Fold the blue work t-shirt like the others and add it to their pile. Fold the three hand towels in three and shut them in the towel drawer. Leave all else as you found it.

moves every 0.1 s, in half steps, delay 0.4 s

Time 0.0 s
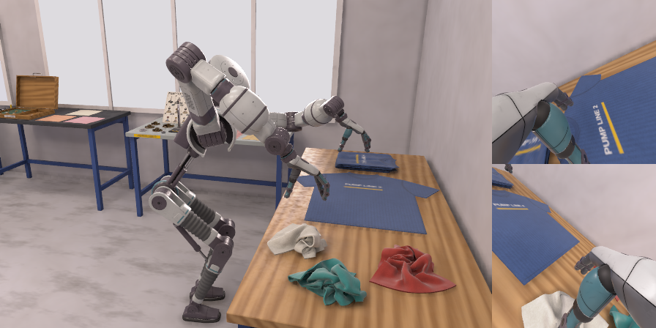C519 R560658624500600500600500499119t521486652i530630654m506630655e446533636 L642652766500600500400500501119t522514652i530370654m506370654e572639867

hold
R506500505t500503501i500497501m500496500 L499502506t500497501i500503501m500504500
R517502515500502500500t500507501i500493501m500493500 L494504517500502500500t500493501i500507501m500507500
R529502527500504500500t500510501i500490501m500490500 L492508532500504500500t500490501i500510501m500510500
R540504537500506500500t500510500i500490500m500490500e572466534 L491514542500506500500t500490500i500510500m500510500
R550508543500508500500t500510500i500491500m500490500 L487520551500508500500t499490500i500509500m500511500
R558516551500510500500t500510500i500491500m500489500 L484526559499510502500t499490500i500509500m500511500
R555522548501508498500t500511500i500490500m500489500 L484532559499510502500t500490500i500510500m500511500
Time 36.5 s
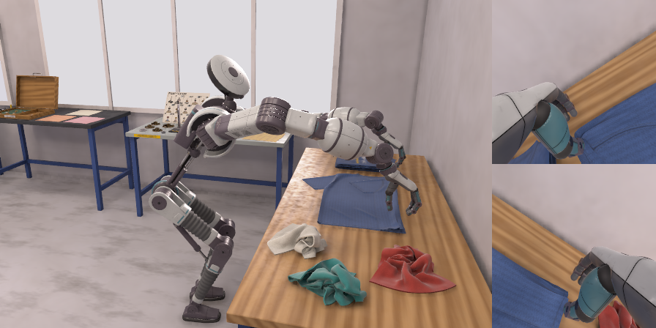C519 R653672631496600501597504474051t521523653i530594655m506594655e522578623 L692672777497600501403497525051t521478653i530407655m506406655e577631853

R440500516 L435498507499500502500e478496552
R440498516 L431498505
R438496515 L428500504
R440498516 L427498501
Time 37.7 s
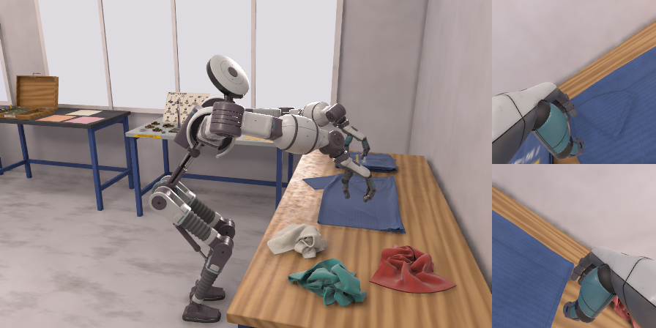C519 R612665640501600500597499474051t521522653i530594655m506594655e482582606 L645665781502600500403501525051t521478653i530407655m506407655e563633887

R492500503 L487500499
R497502501
hold
hold
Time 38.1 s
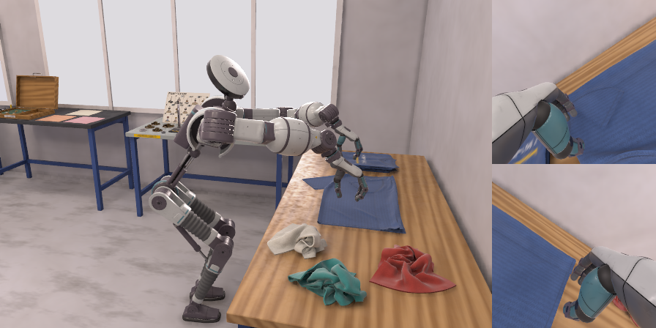C519 R606665642500600500597500474051t521522653i530594655m506594655e477586603 L638666780501600500403501525051t521478653i530407655m506407655e561634889

R495500502t500503500i500497500m500498500 L487500499t500498500i500502500m500502500
R487500505t500502500i500499500m500499500 L472500498t500499500i500501500m500501500
R479502508t500508499i500495499m500498499 L460502497t501492499i500505499m500503499
R476504509t500502500i500498500m500499500 L447504495499500502500t500499500i500501500m500501500e489500515
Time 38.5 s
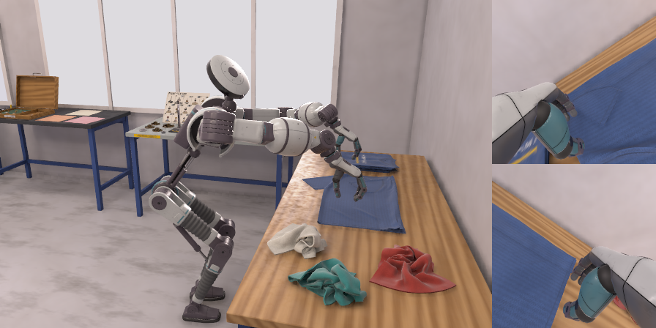C519 R606666642500600500597500474051t521522653i530594655m506594655e477586603 L637666780500600500403500525051t521478653i530407655m506407655e561634889

R472510513t500502500i500498500 L436510494t500498500i500501500e487500518
R467516513t501507499i500494499m500497500 L428514493t500490498i500507499m500504499e487502518
R466522515t500499500i500499500m500498500 L426522494t499500500i500501500m500501500
R469522514502498501500i500501500 L430522494t500498500i500501500m500501500
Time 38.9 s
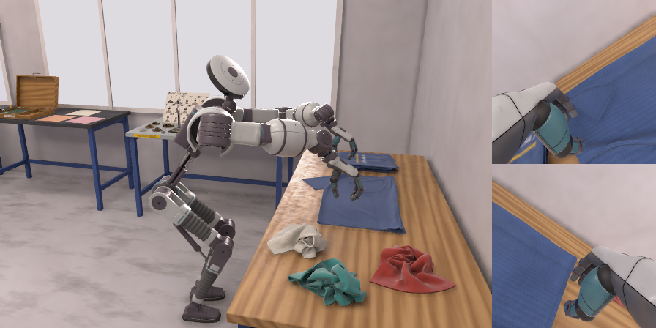C519 R603666643500600500597500474043t521528653i530590654m506592654e474589602 L630666779501600500403500526043t522473653i530410654m506409654e560635891

R470528512 L435528494t500505501i500497501
R473530511 L438530495
R476534509 L444532498
R478536510 L448534498e489512508
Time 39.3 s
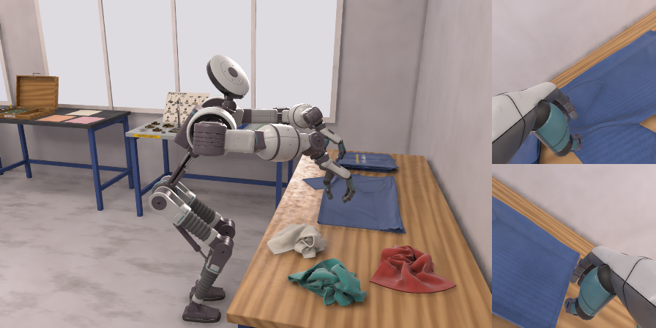C519 R596670646500600500597500474038t522530653i530587654m506590654e469596600 L615670778501600500403501525038t521470652i530413654m506411654e557636895

R479538508 L451538497e489514508
R481542509 L453544496e490520507
R484546506 L461546497
R489546506 L470546499
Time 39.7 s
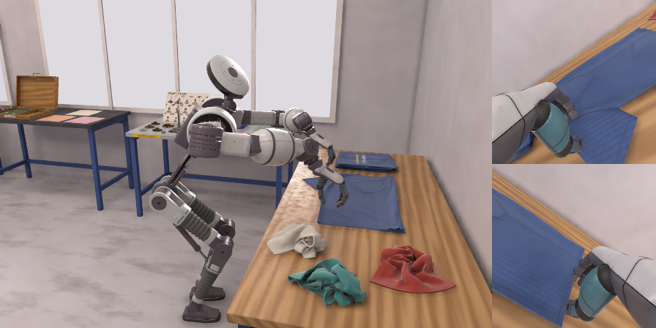C519 R590677649500600501597500475042t521527653i530589654m506590654e465597600 L600677777500600500403500525042t521473653i530411655m506411654e553641898

R491542505 L476544500
R494536504 L483536499
R495528502 L488528501
R497520501 L491520500
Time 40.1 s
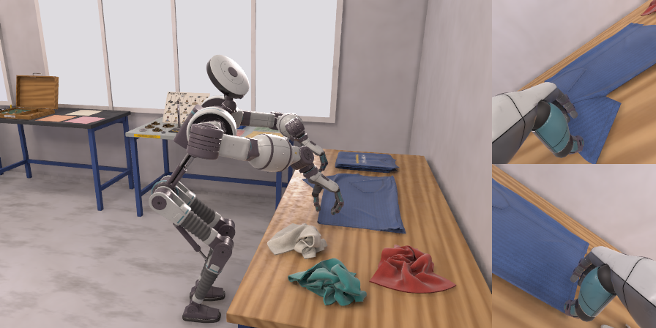C519 R586687650500600501597501475042t521527653i530589654m506590654e465599599 L592687777500600500403500526042t521473653i530411655m506411654e551646899

R497510501 L496510500
hold
R500500500
hold
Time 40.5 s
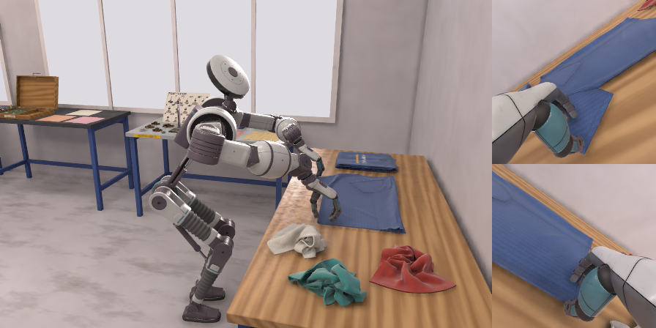C519 R585693651500600501597501475042t521527653i530589654m506590654e466602599 L589693777500600500403500525042t521473653i530411655m506411654e550649899

L500500500
R500502500 L500502500
R500504500 L500506500
R500506500 L500506500
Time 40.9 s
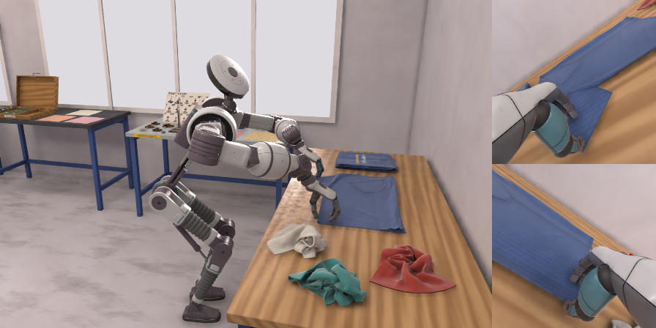C519 R585694651500600501597501475042t521527653i530589654m506590654e466603599 L588694777500600500403500526042t521473653i530411655m506411654e550650899

R500506500 L500506500
R500506500 L500506500
R500506500 L500506500
R500508500 L500506500
R500508500 L500506500
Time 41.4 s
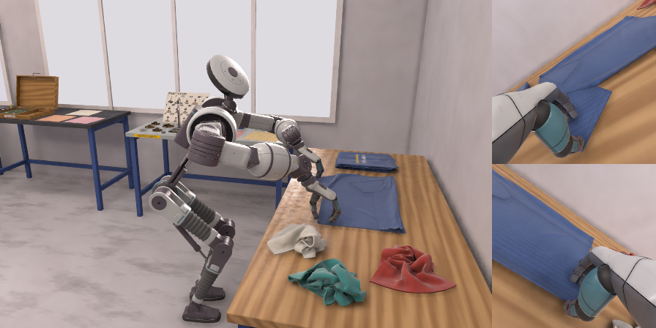C519 R585695651500600501597501475042t521527653i530589654m506590654e466604599 L588695777500600500403500526042t521473653i530411655m506411654e549651899

R500506500500500500500 L500506500
Ri500501501 L500508500
Lm500500501
R500508500i500502501 L500506500
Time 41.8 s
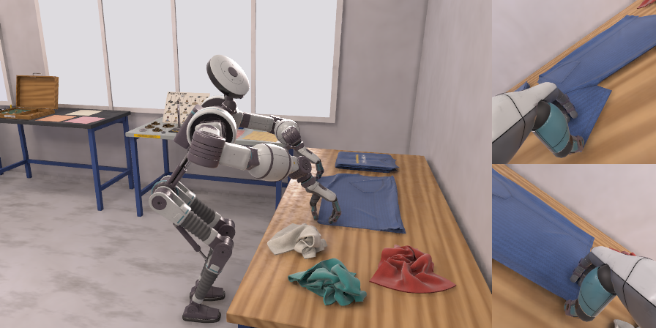C519 R585696651500600501597500475042t521527653i530588654m506589654e466605598 L588696777500600500403500526042t521473653i530411655m506411654e549651899

Rm500500501 Lt500501501
hold
hold
R500508500i500503500 Lt500502500
Lm501500500
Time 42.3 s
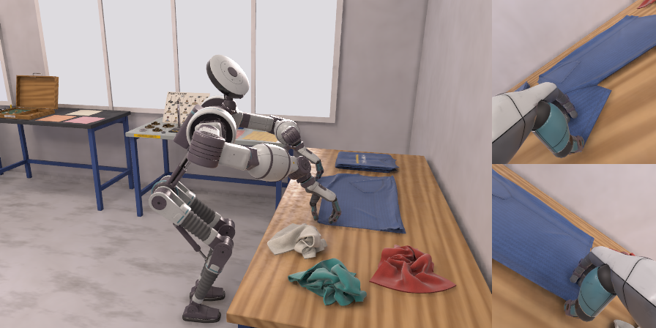C519 R585696651501600500597499475041t521527653i530588655m506589655e466605598 L588696777500600500403500526041t521472653i530411655m506411655e549651899

Rm500501500
Lt500502500
hold
Rm500501501 Li500501500
Rt500504500i500498500m500497500 Lt500497500i500504500m499504500
Rt500505500i500496500m500495500 Lt500496500i500505500m499505500
R500506500t500505500i500496500 L500508500t500496500i500506500m500505500
Rt500504500i500496500m500496500 Lt500495500i500506500m500505500
Rt500504500i500496500m500496500 Li500506500m500505500
R498508499t500504500i500496500m500496500 L502506501t500495500i500506500m500505500
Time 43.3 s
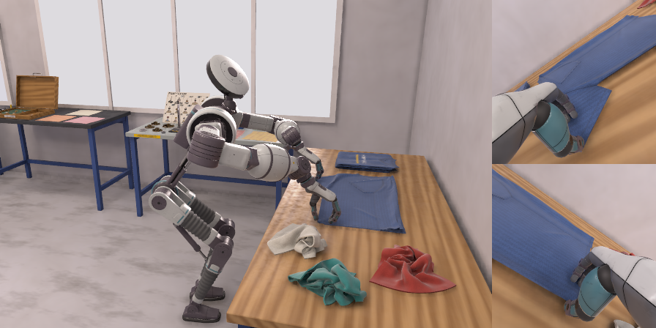C519 R585696651501600500597499475041t521527653i530589654m506589654e466605598 L588696777500600500403500525041t521473653i530412655m506412655e549651899

Rt500504500i500496500m500496500 Lt500495500i500506500m500505500
Rt500504500i500496500m500496500 Lt500495500i500507500m500505500
Rt500504500i500496500m500496500 Lt500495500i500507500m500505500
Rt500504500i500496500m500496500 Lt500495500i500507500m500505500
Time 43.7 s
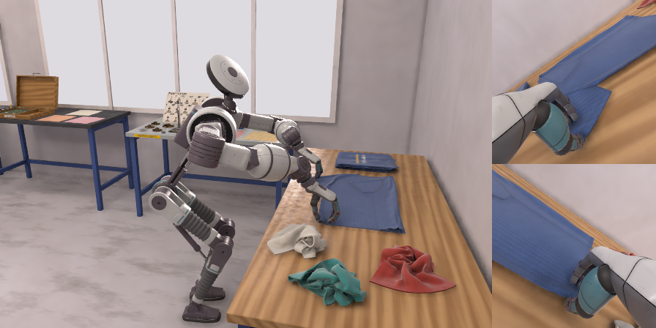C519 R585696651501600500597499475029t522534653i529584654m506583654e466605598 L588696777500600500403500526029t521469653i530419655m506419655e549651899

Rt500504500i500495500m500496500 Lt500494500i500508499m500505500
Rt500504500m500496500 Lt500494500i500508499m500506500
R500506500t500504500i500495500m500495500 Lt500494500i500508500m500506500
Rt499505500i500495500m500495500 L500508500t500494500i500506500m500506500
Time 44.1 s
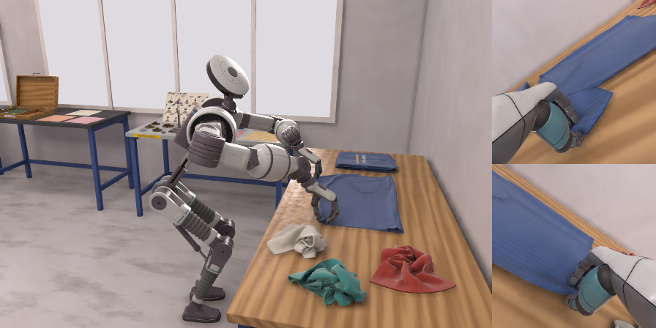C519 R585696651501600500597499475021t522538653i529580654m506579654e466605599 L589696777500600500403500526019t521464653i530426655m506424655e549651899

R498508499t499505500i500495500m500495500 Lt500493499i500505499m500506499
Rt500505500i500495500m500495500 L500506500t500493500i500504499m500506500
Rt500506500i500494500m500495500 Lt501492498i500506498m500502499
Rt500506500i500493500m500495500 Lt502478492i499514494m501506497
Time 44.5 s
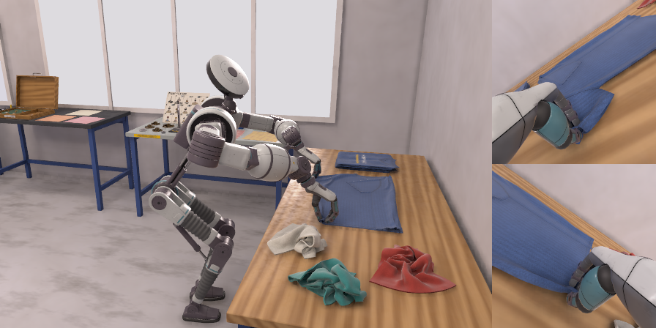C519 R585696651501600500597499475012t522543653i529575655m506574654e466605598 L588696777500600500403500526005t521458654i530434655m506431655e549651899

Rt500507499i500499499m500494499 Lt504466486i498523490m501510495
R500508500t500504499m500494500 Lt505462483i498526488m501510495
Rt500505499i500496499m500498499
Rt502517494i500486496m501495497
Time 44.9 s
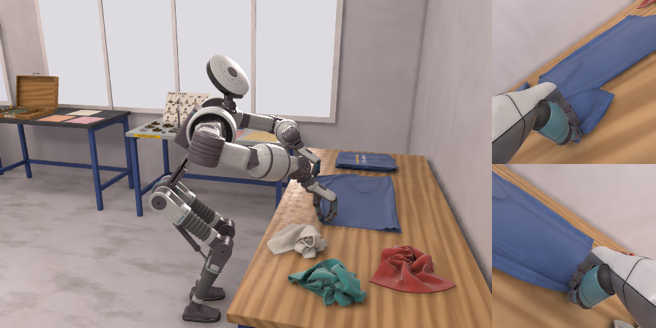C519 R585695651501600500597499475002t521547654i529570656m506568655e466604599 L588696777500600500403500526000t521455654i530437655m506438654e549651899

Rt503530488i499479493m501491495 L502508501
Rt505538482i499474488m501488493
L502506501
hold
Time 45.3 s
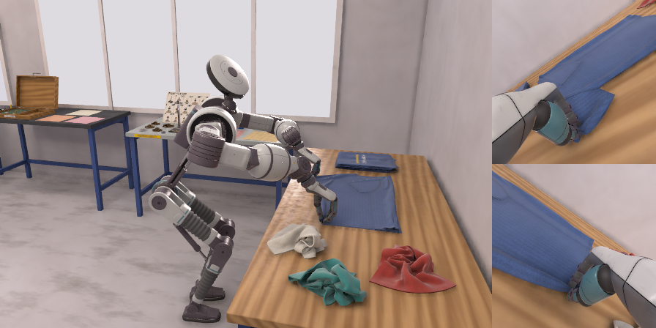C519 R585695651500600500597500475000t521548655i530569655m505566655e466605598 L588696777500600500403500526000t520454654i530438655m507440653e549651899

hold
hold
hold
L500508500
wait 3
L502506501
hold
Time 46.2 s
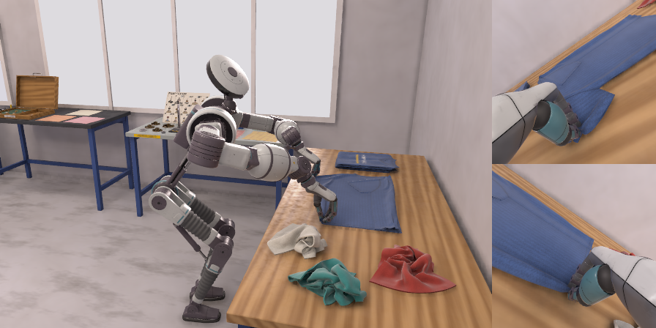C519 R585695651500600501597500475000t521550654i530567655m506565654e466605598 L588696777500600500403500526000t520453654i530438655m507440653e549652899

hold
hold
L502508501
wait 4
R500504500 L503502499
R500502500 L503494499
R500500500 L504486500
R500496500 L504476500
R501490498 L505468498
R502488496 L509462495
R504486497 L513458495
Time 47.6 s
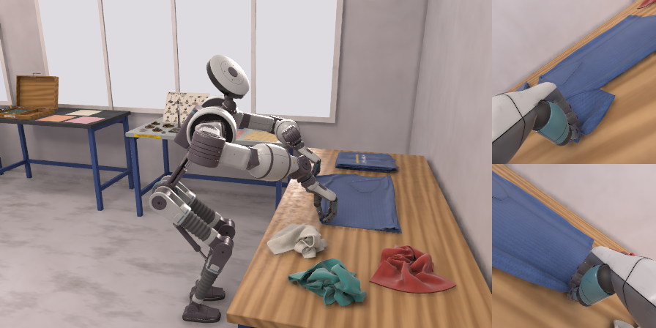C519 R585695651500600501597500475000t521550654i530567655m506565654e466605599 L589695777500600500403500525000t520453654i530438655m507440653e549651899

R505486498499502502500 L517456497e514470493
R505486498 L522454495
R507488499 L525454494
R508488497 L528454493
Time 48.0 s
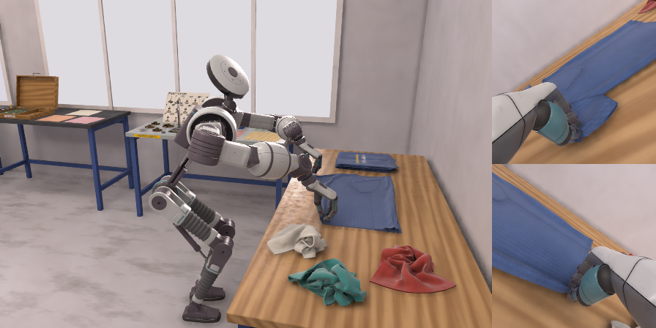C519 R585693651500600501597500475000t521550654i530567655m506565654e466603599 L591686776500600500403500526000t520453654i530438655m507440653e551648898

R511488496 L530458492
R511490496 L536460490
R511492496 L537466491e516478485
R513492495 L538472489501500503500e517480482
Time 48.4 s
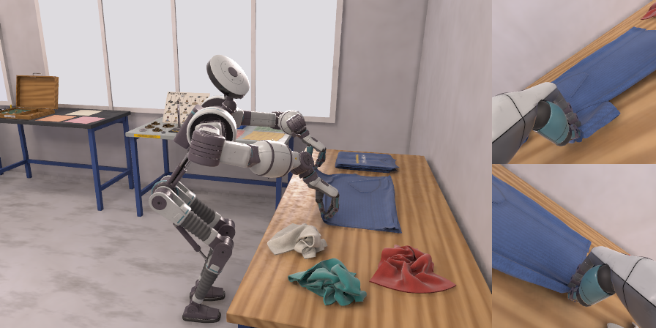C519 R587690650499600500597501474000t521550654i530567655m506565654e466604599 L596676775500600500403500526000t520453653i530438655m507440653e555642896

R515492496501500503500 L540474490e517480483
R517492497500498504500 L544476487501500503500
R516492494500500504500 L548476487501500503500
R516494494500500504500 L550478488500500504500
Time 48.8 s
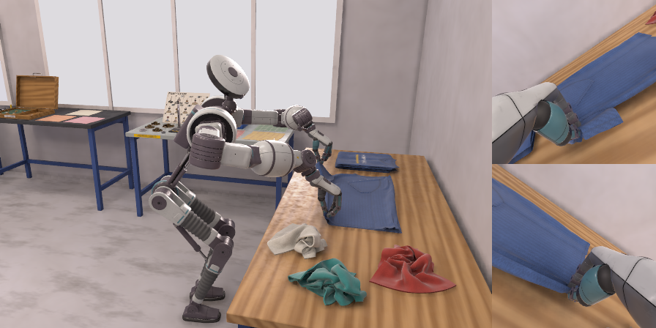C519 R589688649499600500596501474000t521550654i530567655m506565654e466606598 L603669773499600500403499526000t520453653i530438655m507440653e558638893

R516494494500500504500e510618507 L550480488
R518496495501500503500e516602512 L550482488501500503500
R517496497500500504500e524568511 L551486486501500503500
R517498497500500504500e526546510 L552490487501500503500
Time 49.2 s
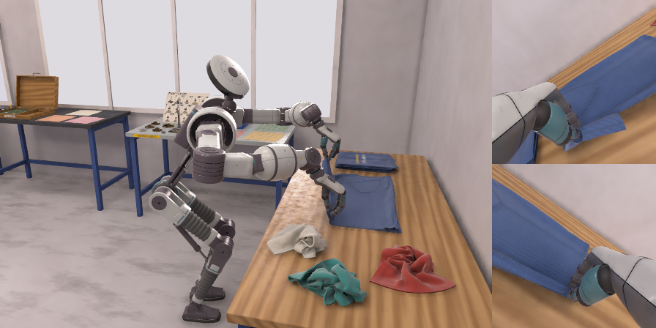C519 R592686648496600501596504474000t521550654i530567655m506565654e468619598 L612664770496600501403496526000t520453653i530438655m507440653e562635888

R519496498500500504500e524540509 L550494488501500503500
R518498495500500504500e524538511 L550496488501500503500
R518500495500500504500 L548502487500500504500
R518504495502500505500 L550506488500500504500
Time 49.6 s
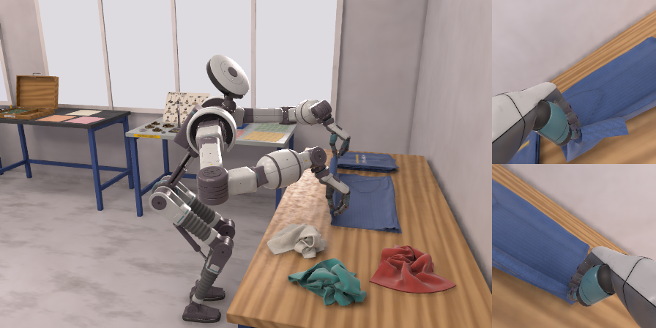C519 R596685647493600502596508474000t521550654i530567655m506565654e473642600 L625660767493600502404492526000t520453653i530438655m507440653e567632880

R517506497502500505500 L550512488502500505500
R518506495500500504500 L552516487
R517506497500500504500 L551518486501500503500e516496466
R518506495502500505500 L550522488500500504500
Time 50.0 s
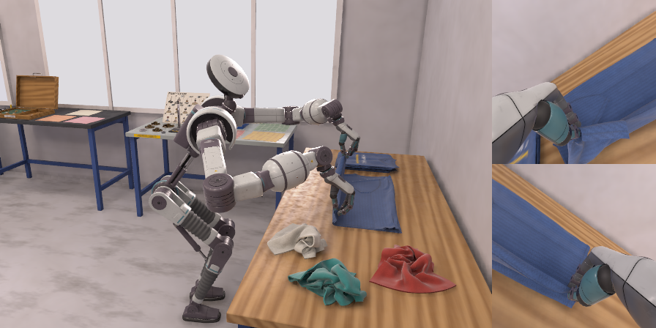C519 R599685646489599502596511474000t521550654i530567655m506565654e477648602 L634660764489599503404489526000t520453653i530438655m507440653e569630875

R517508497502500505500 L550524488500500504500
R515508496500500504500 L546526486501500503500
R515508496500500504500 L544528490503498504500
R513508495501500507500 L540528490503498504500
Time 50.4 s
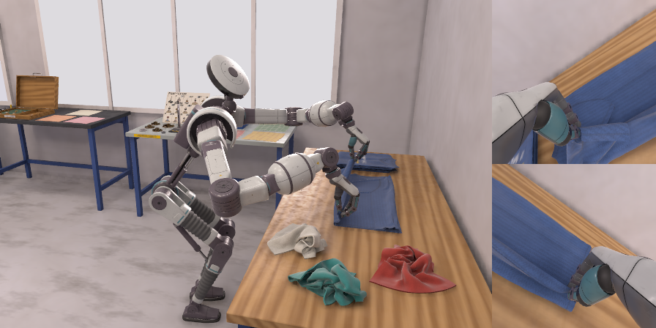C519 R604686645485599504595516474000t521550654i530567655m506565654e484655605 L647664761484599504405484526000t520453653i530438655m507440653e574631865

R514508498502500505500 L538530489500500504500
R512510499502500505500 L536532490500500504500
R510508498501500507500 L535534492503500504500
R510508498501500507500 L532536493503500504500e507502466
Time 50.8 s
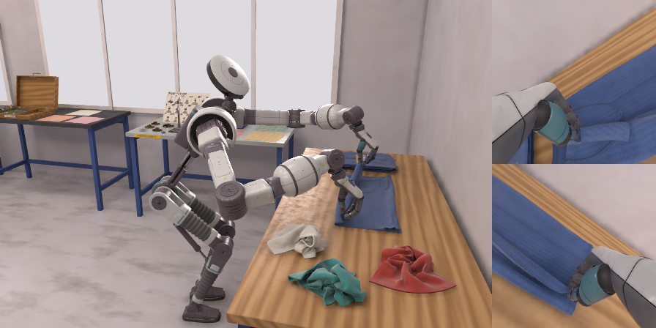C519 R607688644480598505595520474000t521550654i530567655m506565654e489658607 L656670759480598505405480525000t520453653i530438655m507440653e577632856

R512510499502500505500 L530540492502500505500
R510510498500500504500 L525540494500500504500
R507510499500500504500 L520540494501500503500
R507508499500500504500 L520534496501500503500
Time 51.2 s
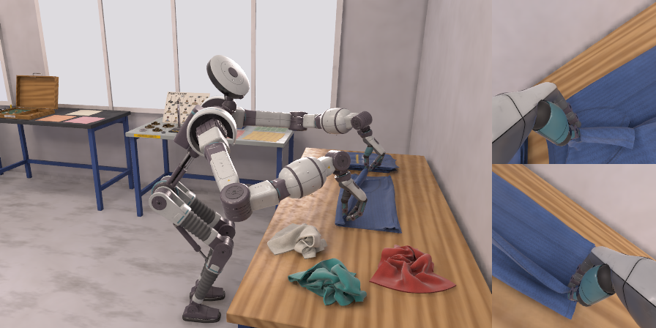C519 R609690644475597506593525475000t521550654i530567655m506565654e493661609 L664678757476597506406475525000t520453653i530438655m507440653e578634848

R505508498501500503500 L515530496501500503500
R503506499501500503500 L512526497501500503500
R503504499501500503500 L508522497
R503504499 L507516499
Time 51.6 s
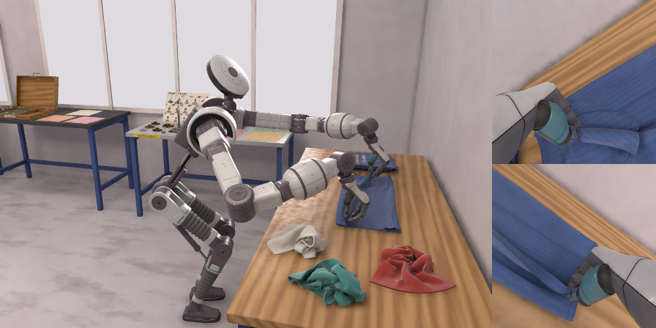C519 R610692644472596507593528475000t521550654i530567655m506565654e496662611 L668685755472596507407472525000t520453653i530438655m507440653e579636842

L504512500502500501500
L503506499
hold
hold
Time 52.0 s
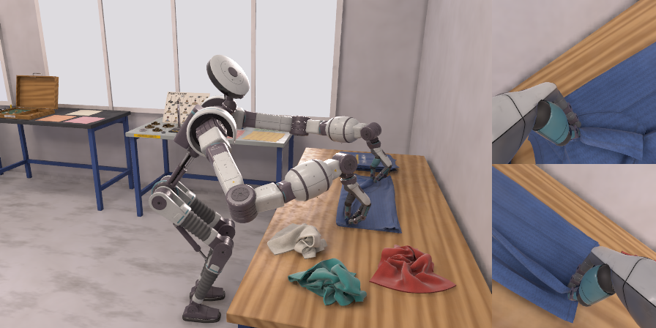C519 R611693643470595508592531475000t521550654i530567655m506565654e498663612 L671691755471595508408470525000t520453653i530438655m507440653e579638837

R502500501
R502500501501500503500
hold
R500500500500500500500
hold
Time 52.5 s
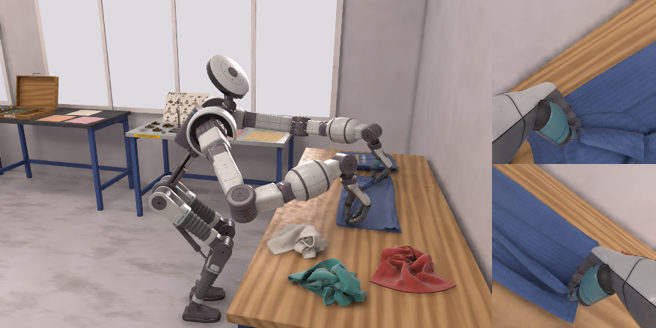C519 R611693643470595508592531475000t521550654i530567655m506565654e498663612 L671692755470595508408469525000t520453653i530438655m507440653e580638836

hold
hold
hold
hold
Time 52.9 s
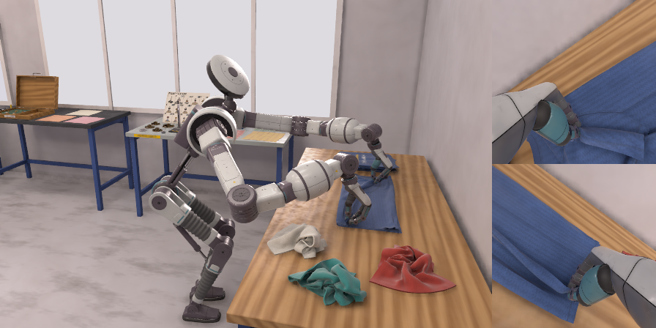C519 R611693643470595508592531475000t521550654i530567655m506565654e498663612 L671692755470595508408469525000t520453653i530438655m507440653e580638836

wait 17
Rt505535484i499476489m501490495 Lt506465485i499523489m500508495
Rt503518492i500490495m500500498 Lt504481492i500509496m499497499
Rt501492498i500510499m500514500 Lt502506498i500487500m499486500
Rt500476500i500516500m500524501 Lt501521500i500477501m500472502
Rt500474501i499522500m500521501 Lt501524501i499474499m500476501
Rt500483500i500515500 Lt500516501i500483499
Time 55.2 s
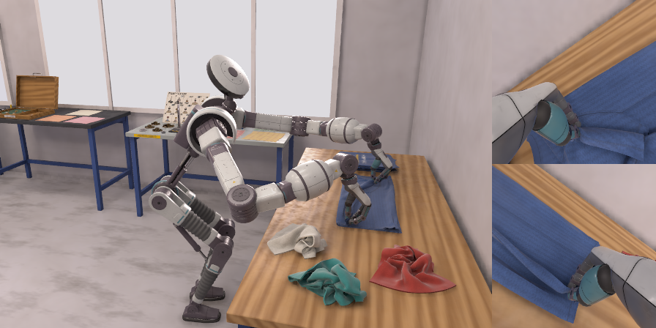C519 R611693643470595508592531475000t521550654i530567655m506565654e498663612 L671692755470595508408469525000t520453653i530437655m506439653e580638836

Rt500495500i500506500m500503500 Lt500505500i500494499m500496500
hold
Rt500501500 Lt500499500
Rt500501500 Li500501500
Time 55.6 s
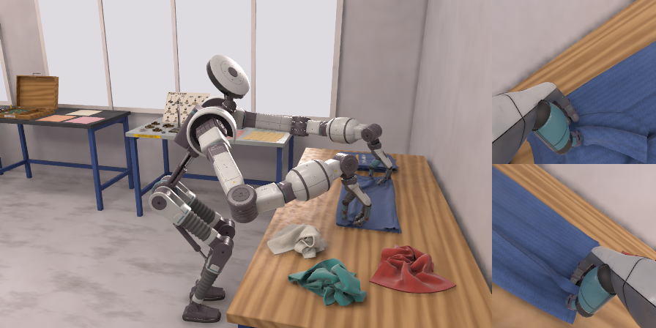C519 R611693643470595508592531475039t521528654i530586655m506588655e498663612 L671692755470595508408469525039t521472653i530413655m506412654e580638836

hold
R503502499i500501500 L503502499498500499500
R505502498499500497500 L505502498499500497500
R507500499 L507502499499500497500
R508500497499500497500 L507500499499500497500
R508502497500500496500 L507500499499498497500
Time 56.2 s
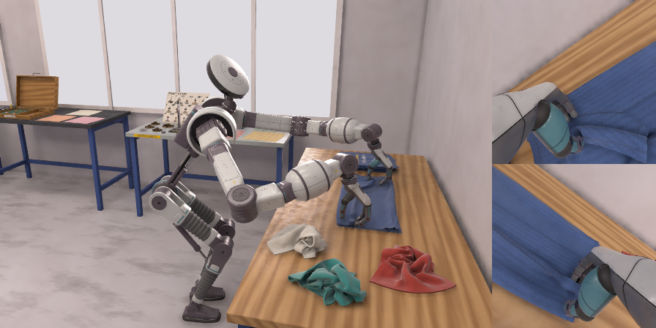C519 R611693643470595508592531475042t522527653i530589655m506590655e498663612 L671692755470595508408469525042t521473653i530411654m506410654e580638836

R507502499 L508502497500498496500
R505500498499500497500 L506502496500500496500
R507500499499500497500 L505502498499500497500
R507500499499500497500 L507502499499500497500
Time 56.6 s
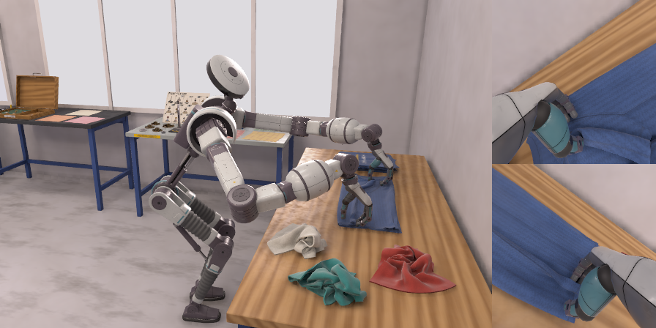C519 R613693643472596507592529475042t522527653i530589655m506589655e498664612 L673692754472596507408471525042t521473653i530411654m506410654e579639836

R508500497499500497500 L507502499499500497500
R506502496499498497500 L507500499499500497500
R505502498499498497500 L507500499499500497500
L503500499499500497500
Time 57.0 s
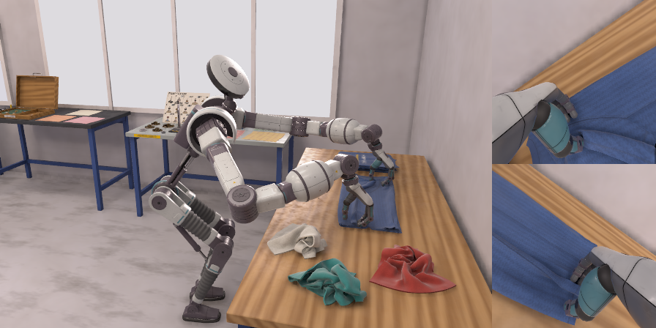C519 R615693643474596507593527475042t522527653i530589655m506589655e499664613 L674692754474596507407473525042t521473653i530411654m506410654e579639835

hold
R500500500
hold
R503500499 L503500499
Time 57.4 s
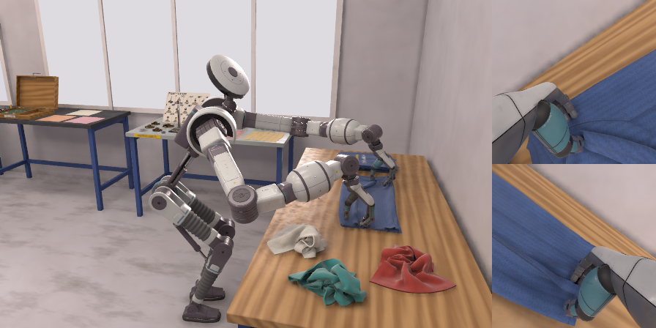C519 R616694642475597506594525476042t522527653i530589655m506589655e499664613 L676692753476597506406475525042t521473653i530411654m506410654e579639835

R510500498501502498500 L510500498
R518500495500502496500 L517500497499500497500
R526500492498500495500 L523500493498500495500e501494487
R530500492499500493500 L528500493499500493500e503490484
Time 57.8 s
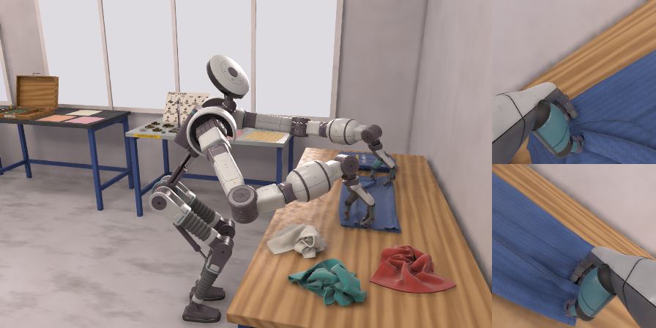C519 R616694642475597506594525476042t522527653i530589655m506589655e499664613 L676692753477597506406476525042t521473653i530411654m506410654e579639835

R535500492498500490500 L533500491498500490500
R536500490496500489500 L533500491498500490500
R528498493497500488500 L525498494499500488500
R520490496498496486500 L516490494498504486500
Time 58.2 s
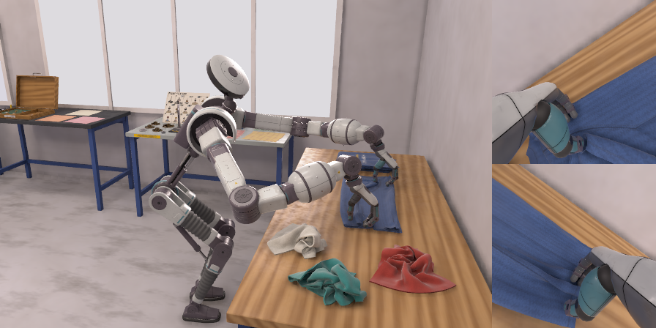C519 R620693641478597506594522475042t522527653i530589655m506589655e501665614 L680692752479598505406478525042t521473653i530411654m506410654e580639833

R512468497496492480500 L506468492495508482500
R505446498495488478500 L502446492493514481500
R499436497497482483500 L497436488494518484500
R494436499498476490500 L491438481494522489500e500480524
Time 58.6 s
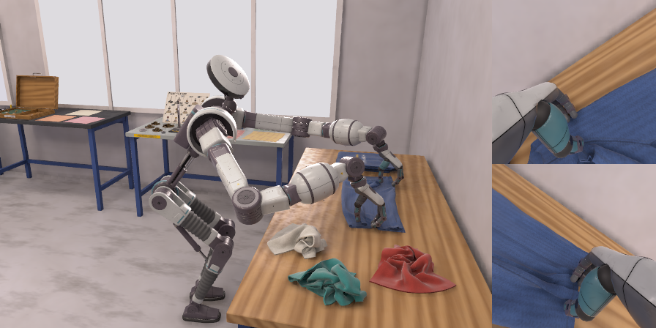C519 R628693639486599504596514475042t522527653i530589655m506589655e503667615 L686692750486599504404486526042t521473653i530411654m506410654e580638829

R486440498500474496500 L485442471496526494500
R478444496501472498500 L478446463500528500500
R469450495502474501500 L473452459499526502500
R467454495502478501500 L473456459499522502500
